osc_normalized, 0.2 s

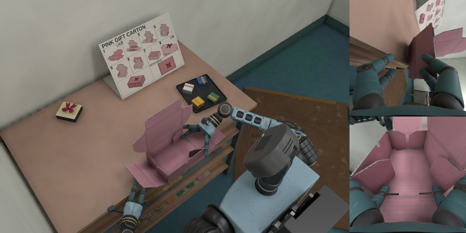R 456 -68 829, -1 92 -40, 100 1 -1, 112, tips 18 -95 112, 19 96 111, -19 63 131, -19 -49 131. L 410 258 846, 67 -69 -28, 2 -36 93, 54, tips 19 35 131, 19 -35 131, -19 -35 131, -19 34 131. Base. Camera -102 502 2072, 46 -39 -79, -63 -78 2

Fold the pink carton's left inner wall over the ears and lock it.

[0.000, 0.000, 0.000, 0.000, 0.000, 0.000, -1.00, 0.000, 0.000, 0.000, 0.000, 0.000, 0.000, 0.000, 0.000, 0.000, 0.000, 0.000, 0.000, 0.125, -0.167, 0.157, 0.100, -0.003, -0.011, 0.02, 0.000, 0.000, 0.000, 0.000, 0.000, 0.000, 0.000, 0.000, 0.000, 0.000, 0.000, 0.000, 0.000, 0.000, 0.000]
